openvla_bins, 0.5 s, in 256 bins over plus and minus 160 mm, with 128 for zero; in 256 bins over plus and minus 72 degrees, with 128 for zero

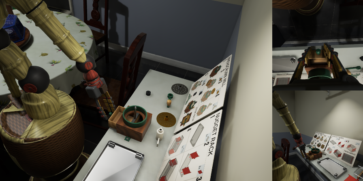R -141 108 1045, 27 81 52, 40 -59 70, 50. Base. Camera 1682, 5 -75 -66

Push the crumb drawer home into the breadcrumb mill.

159 140 114 128 128 128 97 128 128 128
